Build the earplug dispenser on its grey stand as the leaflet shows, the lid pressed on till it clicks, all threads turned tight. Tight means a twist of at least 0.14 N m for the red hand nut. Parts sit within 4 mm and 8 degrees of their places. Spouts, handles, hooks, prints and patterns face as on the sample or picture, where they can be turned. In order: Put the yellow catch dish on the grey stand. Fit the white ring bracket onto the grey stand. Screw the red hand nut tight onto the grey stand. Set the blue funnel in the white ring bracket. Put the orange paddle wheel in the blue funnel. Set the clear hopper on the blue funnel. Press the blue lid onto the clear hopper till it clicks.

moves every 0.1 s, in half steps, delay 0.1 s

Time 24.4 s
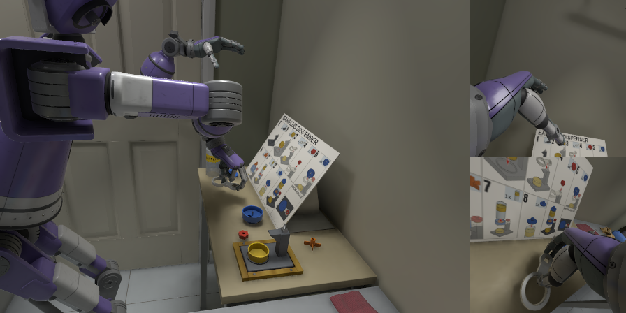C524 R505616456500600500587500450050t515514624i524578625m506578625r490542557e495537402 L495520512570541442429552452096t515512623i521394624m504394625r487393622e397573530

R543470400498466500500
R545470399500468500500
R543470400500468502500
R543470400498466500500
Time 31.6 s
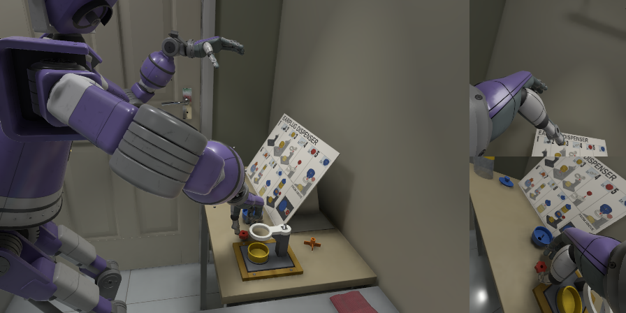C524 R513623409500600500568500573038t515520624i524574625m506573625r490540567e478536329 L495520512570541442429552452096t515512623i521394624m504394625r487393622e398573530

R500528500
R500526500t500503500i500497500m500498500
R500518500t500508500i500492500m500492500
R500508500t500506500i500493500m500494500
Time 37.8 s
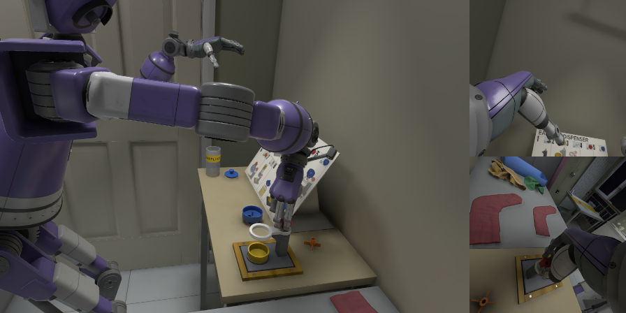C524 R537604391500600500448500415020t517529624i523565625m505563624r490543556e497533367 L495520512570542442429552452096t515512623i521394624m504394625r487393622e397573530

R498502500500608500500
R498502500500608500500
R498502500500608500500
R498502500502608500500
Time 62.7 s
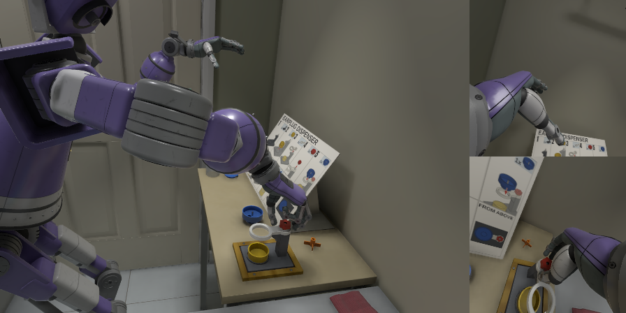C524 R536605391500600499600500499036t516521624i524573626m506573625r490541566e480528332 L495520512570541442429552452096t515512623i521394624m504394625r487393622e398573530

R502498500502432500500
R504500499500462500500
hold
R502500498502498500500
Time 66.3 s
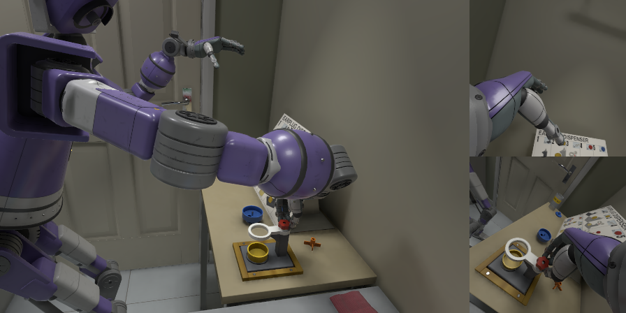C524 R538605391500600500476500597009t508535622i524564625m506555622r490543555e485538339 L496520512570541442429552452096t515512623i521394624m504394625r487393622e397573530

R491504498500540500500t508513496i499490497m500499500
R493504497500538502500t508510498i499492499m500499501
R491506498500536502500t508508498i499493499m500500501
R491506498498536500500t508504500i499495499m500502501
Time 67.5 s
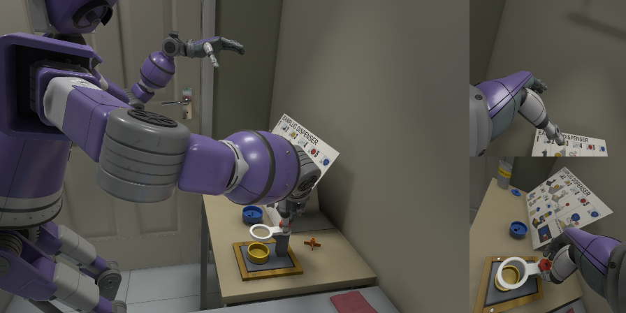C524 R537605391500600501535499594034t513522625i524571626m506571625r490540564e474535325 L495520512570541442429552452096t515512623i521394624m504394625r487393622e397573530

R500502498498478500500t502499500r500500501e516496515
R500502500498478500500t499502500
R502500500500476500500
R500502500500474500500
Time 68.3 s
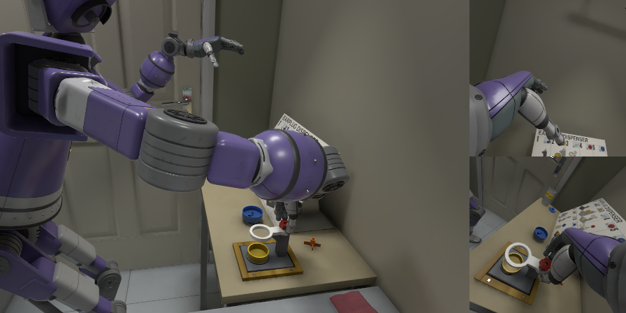C524 R537605391500600500472500596037t515521625i524573626m506573626r490540566e483537335 L495520512570542442429552452096t515512623i521394624m504394625r487393622e397573530

R498500502498386500500
R500498500498384500500
R500500500498384500500
R500500500498384498500
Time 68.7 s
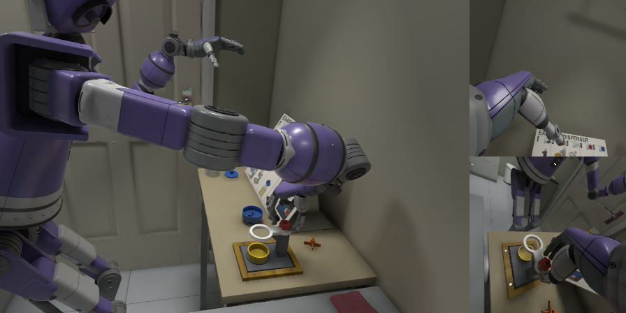C524 R537605391500600501410499544037t515521625i524573626m506573626r490540566e494540357 L495520512570542442429552452096t515512623i521394624m504394625r487393622e397572530

R500498500498384498500
R500498500496384499500e509480539
R502500500496384499500
R502500500498384498500
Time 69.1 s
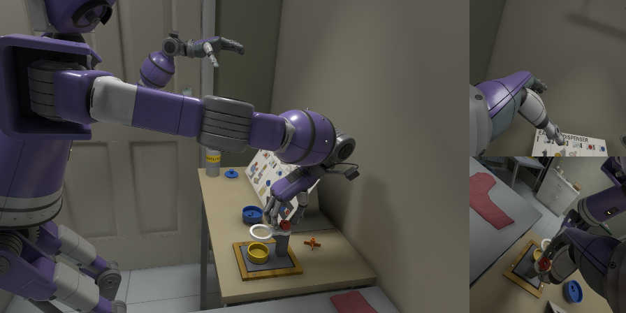C524 R537605391500600501407500463037t515521625i524573626m506573626r490540566e497539371 L495520512570541442429552452096t515512623i521394624m504394625r487393622e397573530

R502500498500386500500
R500500498500386500500
R500500500500386500500
R500500500500384498500e488466445
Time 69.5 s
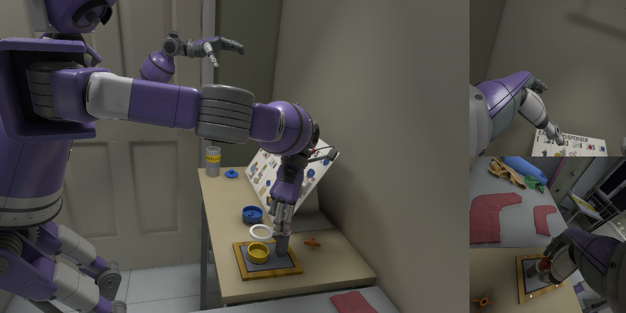C524 R537605391500600500476500403037t515521625i524573626m506573626r490540566e496532364 L495520512570541442429552452096t515512623i521394624m504394625r487393622e397573530

R500500500500386500500
R498500500500388500500
R498500500500386500500
R498500500500384500500
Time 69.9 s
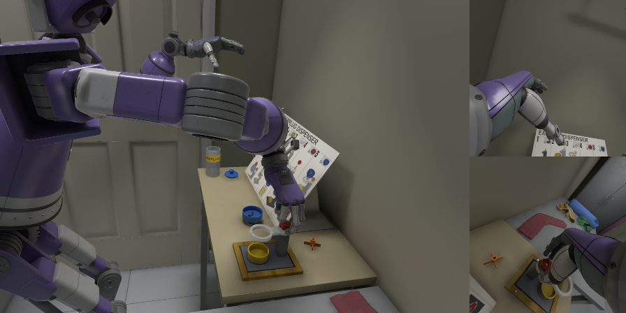C524 R537605391500600500548500412037t515521625i524573626m506573626r490540566e493528354 L495520512570541442429552452096t515512623i521394624m504394625r487393622e397573530

R500500500500386500500
R498500500500388500500
R500500500500386500500
R500500498502386500500
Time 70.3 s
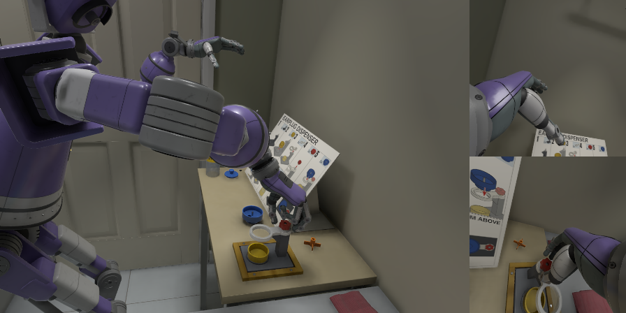C524 R536605391500600499599500487037t515521625i524573626m506573626r490540566e481528332 L495520512570541442429552452096t515512623i521394624m504394625r487393622e397573530

R502500498502404500500
R502500498502428500500e466514467
R504500499502458500500
hold
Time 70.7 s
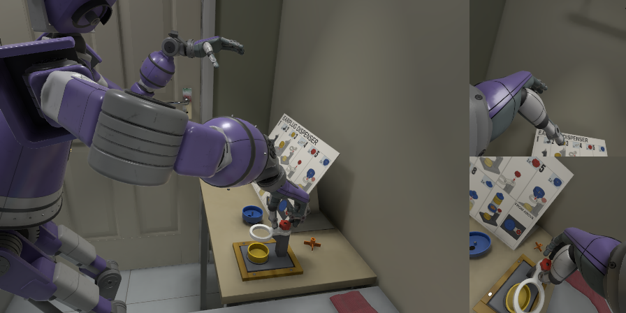C524 R536605391500600500593500538037t515521625i524573626m506573626r490540566e474530325 L495520512570541442429552452096t515512623i521394624m504394625r487393622e397573530

hold
hold
R500500500500502500500t500505500i500495500m500495500
R500500500500504500500t500506500i500494500m500489500
R500500500500510500500i500494500m500494500
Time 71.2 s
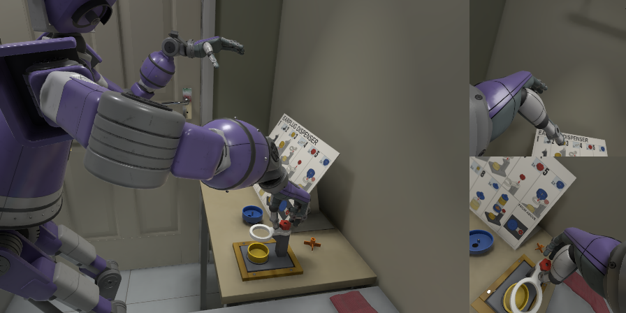C524 R537605391500600500591500540035t515522625i524571626m506572626r490540566e473530324 L495520512570541442429552452096t515512623i521394624m504394625r487393622e397573530

R500500500500516500500t500502500i500494500m500494500
R500500500500536500500t501507498i500497499m500496498
R500500500500558500500t502519495i499493498m500491496r500501498
R500500500500584500500t503526491i498490496m500487494r500500497
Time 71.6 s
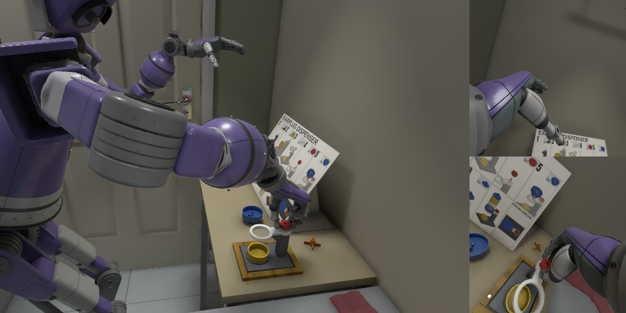C524 R537605391500600500596500527024t514526625i524564626m506565626r490540566e474530325 L495520512570541442429552452096t515512623i521394624m504394625r487393622e397573530

R500500502500606500500t505528490i498488496m499486494r500500497e558494567
R502500500500616500500t509530488i498487495m499483492r500500497
R502498498498610500500t514531488m498481491r500500497
R497500497498586502500i498490496m498479490r500500497
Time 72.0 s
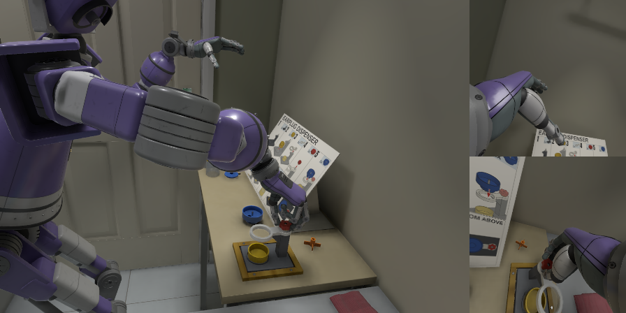C524 R537605392501600501591500459020t508529623i524561624m507567626r490540562e484530337 L495520512570542442429552452096t515512623i521394624m504394625r487393622e397573530

R497498497498560500500t516529488r500500497
R498500498500472500500t520529489m499478490r500501497
hold
hold
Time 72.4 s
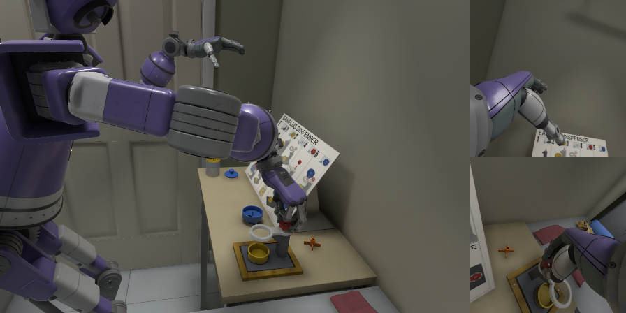C524 R538605392500600500575500434018t512531623i523559623m507567626r490541558e489531344 L496521513570542442429552452096t515512623i521394624m504394625r487393622e398573530

Rt506528488r500501499
hold
Rt503515496i499495499m498489496
R500498498t501500500i500501500m500499500r500499501
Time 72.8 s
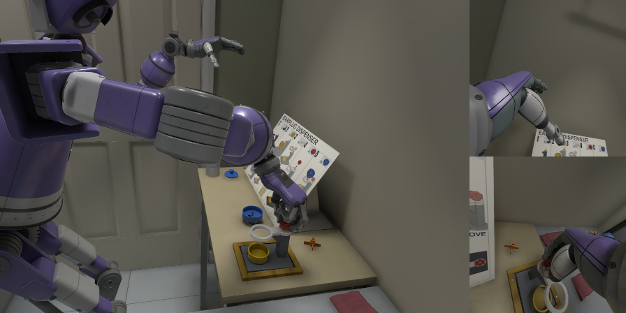C524 R537605392500600501581500442018t517531623i524561624m508567626r490542557e487531341 L495520512570541442429552452096t515512623i521394624m504394625r487393622e397573530

Rt501499500m500501500
Rt501499500i500502500m501501500
Rt501499500i500502500m500502500
Rt501498500i500503500
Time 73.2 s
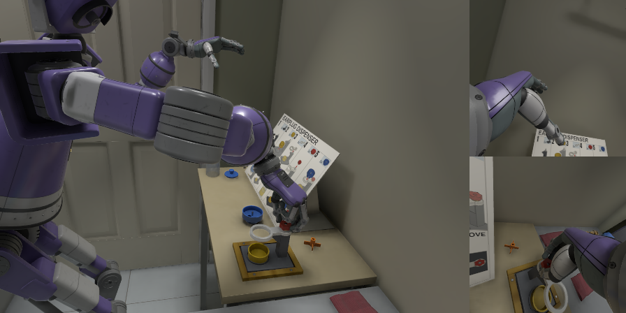C524 R537605391500600501581500442023t517528624i524563624m508569626r490541558e487531341 L495520512570541442429552452096t515512623i521394624m504394625r487393622e397573530

Rt500492500i500509500m500506499r500500503
Rt499493500i499511501m499503499r500499505
Rt498495500i499506501r500499506
Rr500500505
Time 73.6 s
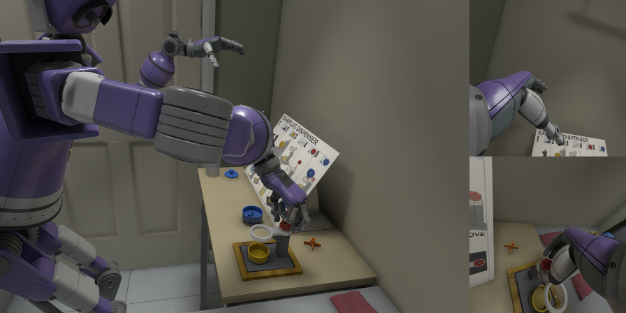C524 R537605391500600501581500442037t517521624i524573625m507574625r490540562e487531341 L495520512570541442429552452096t515512623i521394624m504394625r487393622e397573530

R500490500r500500503
R498476500502500498500
R491464514509502494500t500494500i500506500m500506500r500500501
R479462542518504488500t500489500i500511500m500511500
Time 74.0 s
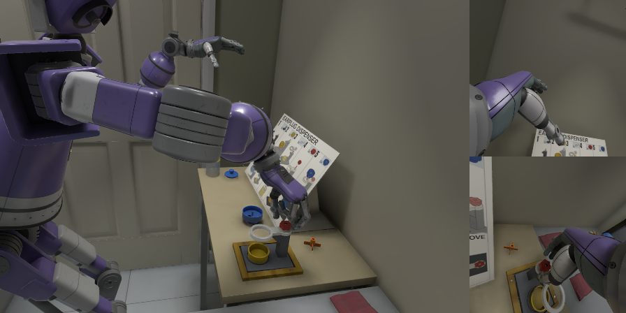C524 R537602392502600502581500442038t515520624i524573625m506573625r490540565e487530340 L495520512570541442429552452096t515512623i521394624m504394625r487393622e397573530

R466472567525508482500t500484500i500516500m500515500
R457484588528508479500t500486500i500514500m500513500e517500529
R452496597530508477500i500508500e524506544
R451508599530508477500e529516557
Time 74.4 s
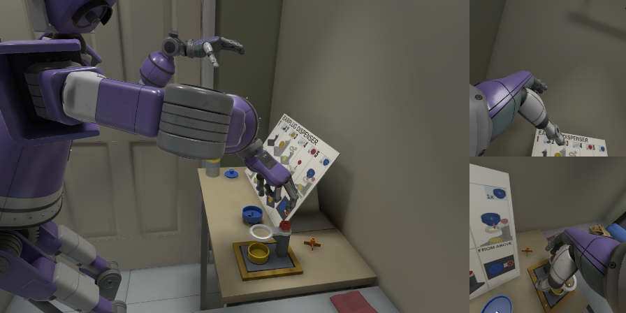C524 R530596407515597519578500438072t515504624i524591625m507590625r490540566e487529342 L495520512570541442429552452096t515512623i521394624m504394625r487393622e397573530

R455526588524508480500
R464546574519506485500
R472564558514504491500
R483576535
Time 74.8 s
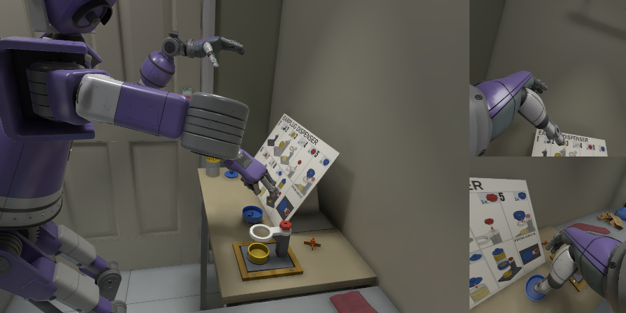C524 R522603425529590533575500434076t515501624i524592625m507592625r490540566e494535355 L495520512570541442429552452096t515512623i521394624m504394625r487393622e397573530

R492572518
R497558507
R498538502
R500520500
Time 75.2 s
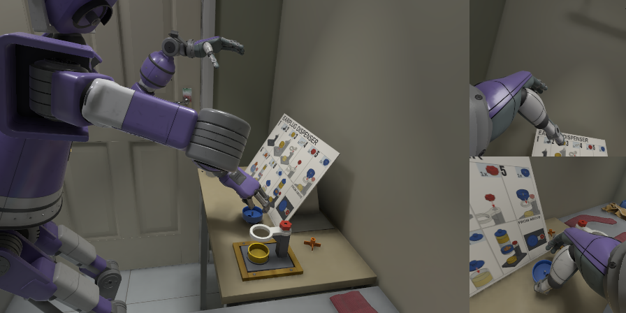C524 R520617429530589534575500433076t515501624i524592625m507592625r490540566e495544362 L495520512570542442429552452096t515512623i521394624m504394625r487393622e397573530

R500508500
hold
hold
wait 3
R500512500
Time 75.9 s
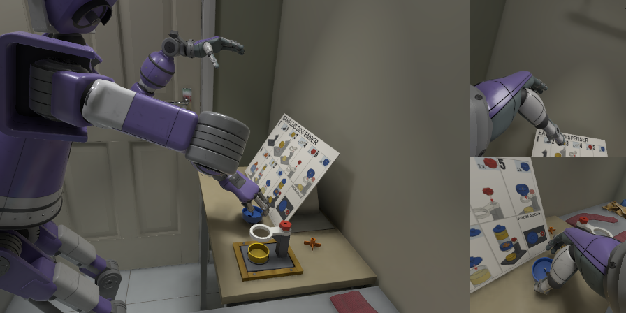C524 R520618429530589535575501433076t515501624i524592625m507592625r490540566e495545363 L495520512570541442429552452096t515512623i521394624m504394625r487393622e397573530

R500526500
R500534500
R498532498t500505500i500498500m500497500
R500522498t500507500i500492500m500492500
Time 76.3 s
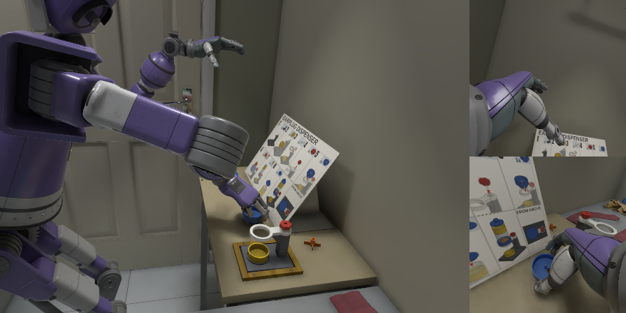C524 R520624429530589534575501433075t515502624i524592625m507592625r490540566e494548364 L495520512570541442429552452096t515512623i521394624m504394625r487393622e397573530

R500512500t500507500i500490500m500490500e502500508
R500502502500500498500t500506500i500495500m500495500
R500500502t500501500i501500500m500499500
Rt500506500i500499500m500499499r500500499
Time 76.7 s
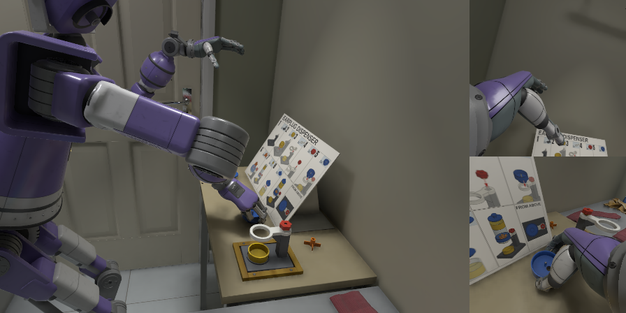C524 R520626429531589534575500433061t515508624i524584625m506584626r490540566e494549365 L495520512570541442429552452096t515512623i521394624m504394625r487393622e397573530

Rt500509500i500496500m500496499r500500497
hold
Rt500509500i499495500m500494500r500500497
Rr500500497
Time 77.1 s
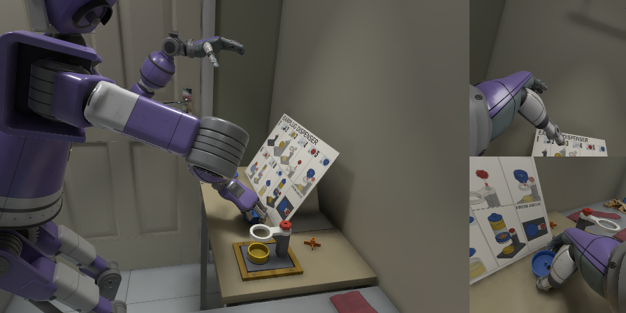C524 R520626429531589534575500433059t515510624i524584626m507584625r490540563e494549365 L495520512570541442429552452096t515512623i521394624m504394625r487393622e397573530

hold
R500498500r500500497
R500486500500502500500
R500468498500504500500r500501497
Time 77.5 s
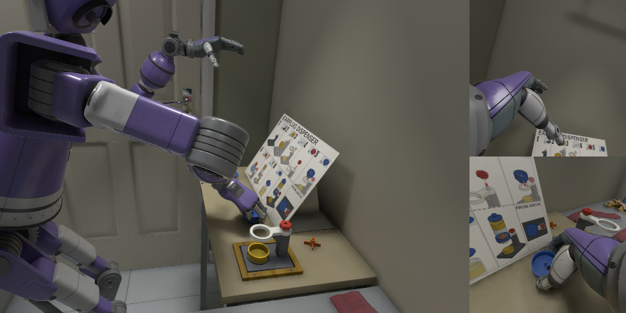C524 R520625429531589534575500433059t515510624i523583626m506583626r490540560e494549365 L495520512570541442429552452096t515512623i521394624m504394625r487393622e397573530

R500446490500510500500
R499428480500514500500
R501422459500516502500i500496500r500501498
R501428440500516502500
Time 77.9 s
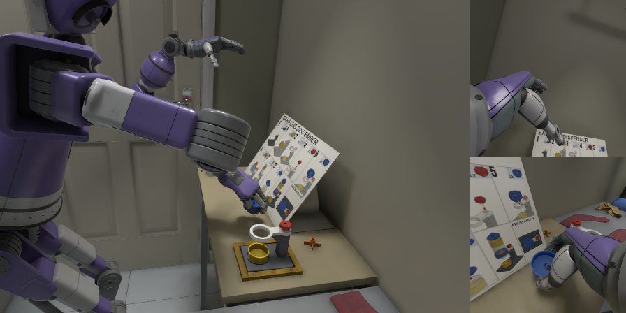C524 R520611424533589531568500427059t515510624i524583626m506583626r490542557e494542360 L495520512570541442429552452096t515512623i521394624m504394625r487393622e397573530

R502438420500518500500
R502454411500518500500
R502466403500518500500
R502476403500516500500
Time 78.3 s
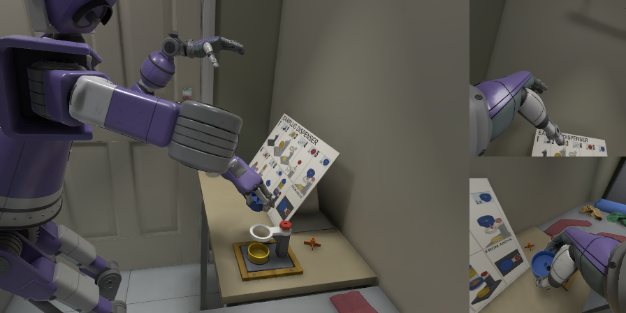C524 R521601409537589528559501420059t515510624i524583626m506583626r490542556e490537348 L495520512570541442429552452096t515512623i521394624m504394625r487393622e397573530

R502484411500514500500
R502492420500512500500
R501502440
R501512459
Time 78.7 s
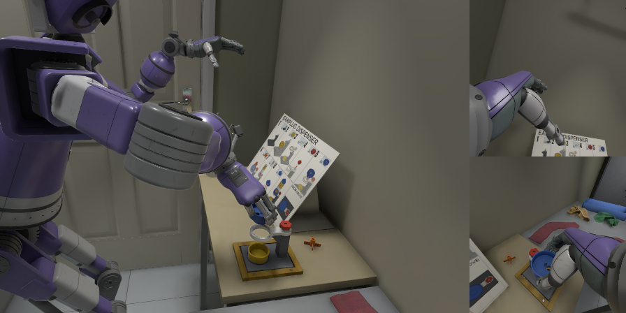C524 R521598391539589525552501414059t515510624i524583626m506583626r490542556e480535332 L495520512570541442429552452096t515512623i521394624m504394625r487393622e397573530

R501512479
R501508494
hold
hold
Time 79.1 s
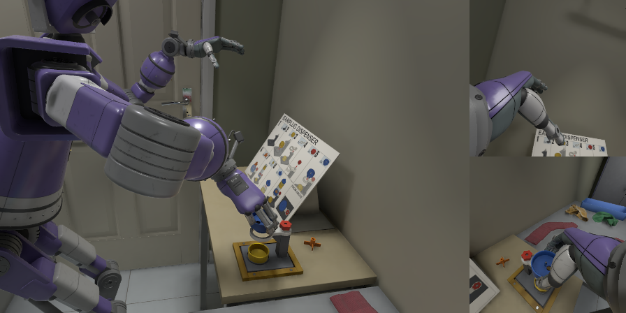C524 R521600387539589524552501414059t515510624i524583626m506583626r490542556e477535328 L495520512570541442429552452096t515512623i521394624m504394625r487393622e397573530

R500502500500502500500
hold
hold
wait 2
R500502500498504502500e508494508
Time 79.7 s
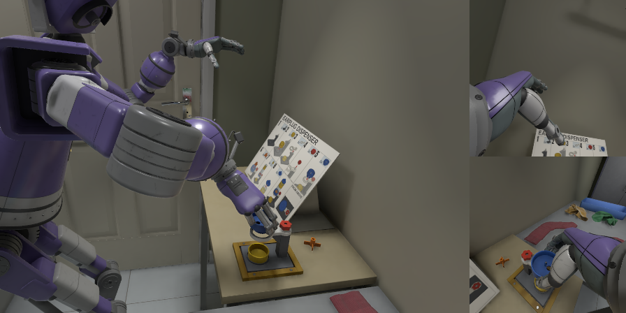C524 R521601387539589524551501414059t515510624i524583626m506583626r490542556e477535328 L495520512570541442429552452096t515512623i521394624m504394625r487393622e397573530

R500504500498506502500
R500504502
R500508500498502502500
R500510500
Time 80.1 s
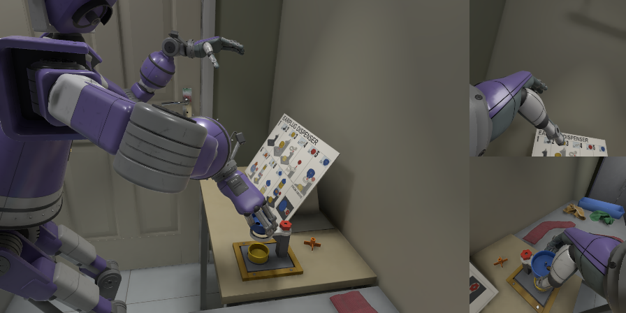C524 R521602387538590522548501412059t515510624i524583626m506583626r490542556e479535330 L495520512570541442429552452096t515512623i521394624m504394625r487393622e397573530

R500510500500500500500
R500510500
R500508500
R498510502
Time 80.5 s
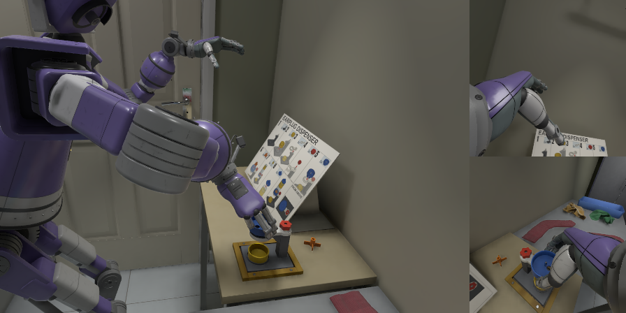C524 R521604387538590522548501412059t515510624i524583626m506583626r490542556e479535330 L495520512570541442429552452096t515512623i521394624m504394625r487393622e397573530

R498510502
R500510502
hold
R500502500
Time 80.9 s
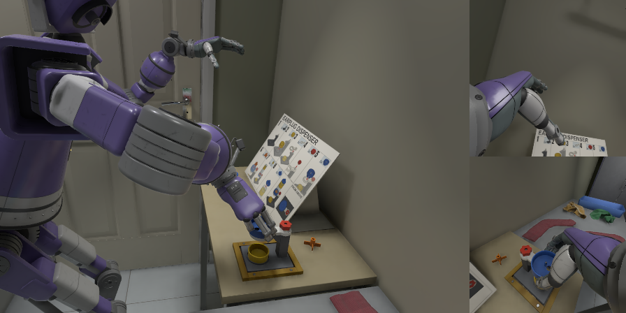C524 R521606387538590522548501412059t515510624i524583626m506583626r490542556e480536331 L495520512570541442429552452096t515512623i521394624m504394625r487393622e397573530

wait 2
Rt500505500i500498500m500497500
Rt500499500i500499500m500499500
Ri500501500m500501500
Rt500499500i500502500m500502500
Rt500498500i500503500m500503500
Rt500497500i500503500m500503500
Rt500494500i500506500m500507500r500499504
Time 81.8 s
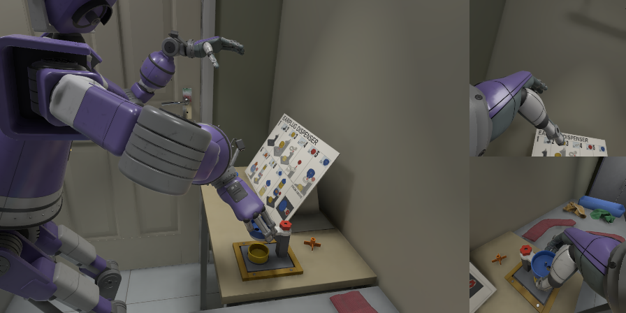C524 R521606387538590522548501412064t515507624i524586626m507586626r490542556e480536331 L495520512570541442429552452096t515512623i521394624m504394625r487393622e397573530

Rr500498506
Rt500497500i500504500r500498506
R500498500r500499506
R500484500
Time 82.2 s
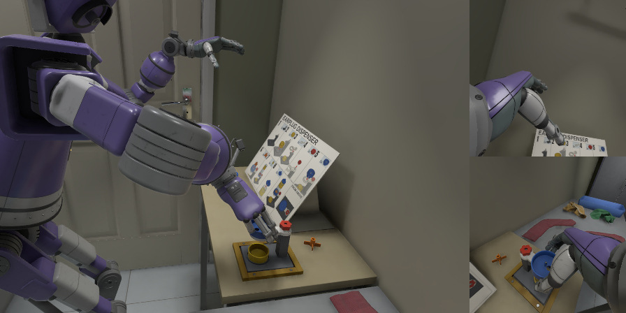C524 R521606387538590522548501412075t515502624i524591626m507592626r490540562e480536331 L495520512570541442429552452096t515512623i521394624m504394625r487393622e397573530

R500468502500498500500r500500503
R504458501497490505500
R511456504494480510500t500503500i500499500m500498500
R531474511491472512500t500508500i500493500m500492500
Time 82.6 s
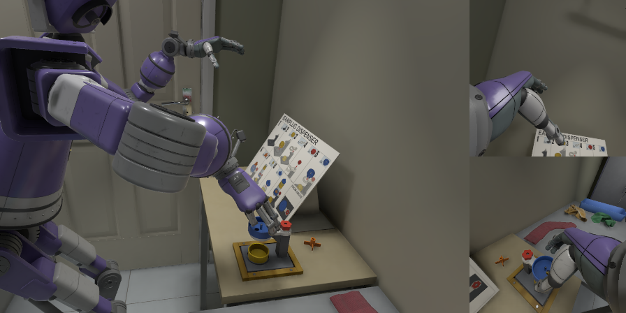C524 R521599387535591523552501415075t515502624i524592626m507592626r490540566e478534329 L495520512570541442429552452096t515512623i521394624m504394625r487393622e397573530

R550498519489468513500t500512500i500490500m500488500
R556514522489468513500t500511500i500490500m500488500
R555520524489468513500t500511500i500489500m500488500
R554522522488468511500t500510500i500488500m500487500e523492528
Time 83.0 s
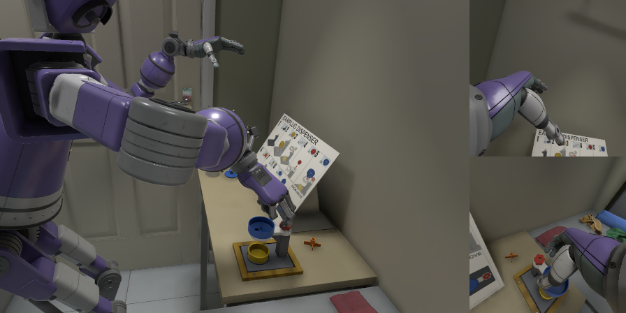C524 R531599391521595522570500429051t515514624i524581626m507579626r490540566e479532330 L495520512570541442429552452096t515512623i521394624m504394625r487393622e397573530

R552522523486466511500t500509500i500487500m500489500
R552522523486466509500t500509500i500493500
R552528523486468509500t500503500i500495500m500498500
R552530523485468507500t500504500
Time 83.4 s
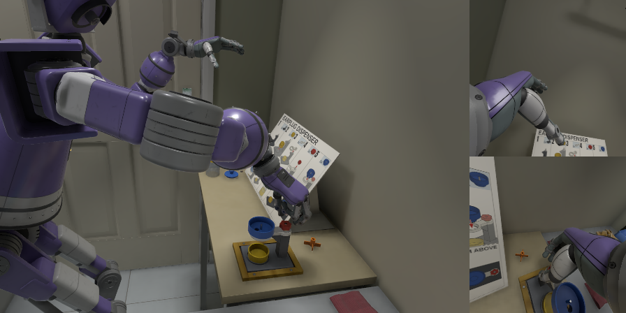C524 R543605397508599514587501450026t515525625i524567626m506566626r490540566e485532338 L495520512570542442429552452096t515512623i521394624m504394625r487393622e397573530

R550526523483468506500t500502499i499497499m500498499
R548528522483468506500t500502500i500500499m499500500
R550530523484468504500m500501500
R548536522488476503500i500501500m500501500
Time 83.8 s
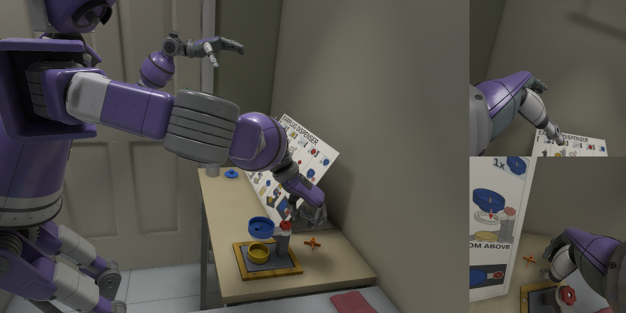C524 R552610400501600505595500469023t515527624i524565625m506565625r490540566e489533345 L495520512570542442429552452096t515512623i521394624m504394625r487393622e397573530

R546542520492484502500
R532542515
R520540508
R509524502
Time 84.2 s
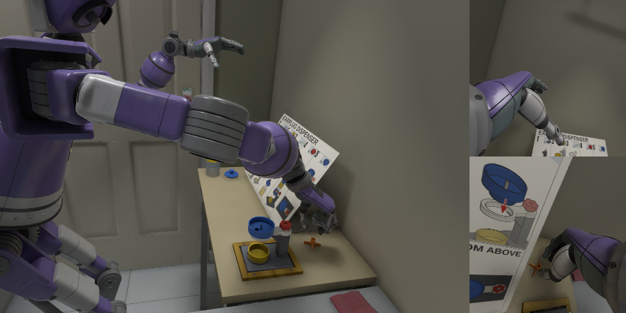C524 R560618404499600500598501478024t515528625i524566625m506566625r490540566e493536355 L495520512570542442429552452096t515512623i521394624m504394625r487393622e397573530

R502510502
R500504500
hold
hold
